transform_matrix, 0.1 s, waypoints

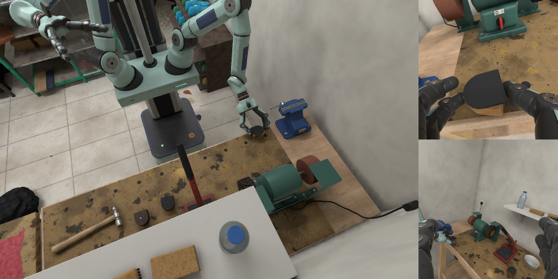R 337 -201 571, 76 65 -7, 65 -75 13, 152, tips 0 -92 177, 15 90 178, -15 90 178. L 652 409 49, 84 6 -54, -4 -99 -16, 62, tips 0 32 179, 15 -56 178, -15 -48 181. Camera 1141 -20 1081, -45 15 -88, 36 93 -3
right matrix: -0.033 0.649 0.760 0.337 0.144 -0.749 0.646 -0.201 0.989 0.131 -0.069 0.571; gripper: 0.152; thumb: 0.000 -0.092 0.177; index: 0.015 0.090 0.178; middle: -0.015 0.090 0.178
left matrix: 0.542 -0.036 0.840 0.652 -0.158 -0.986 0.060 0.409 0.825 -0.165 -0.540 0.049; gripper: 0.062; thumb: 0.000 0.032 0.179; index: 0.015 -0.056 0.178; middle: -0.015 -0.048 0.181

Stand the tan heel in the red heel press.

right matrix: -0.033 0.649 0.760 0.337 0.144 -0.750 0.646 -0.202 0.989 0.131 -0.069 0.571
left matrix: 0.541 -0.038 0.840 0.654 -0.159 -0.986 0.057 0.350 0.826 -0.164 -0.539 0.067; gripper: 0.047; thumb: 0.000 0.021 0.176; middle: -0.015 -0.031 0.179
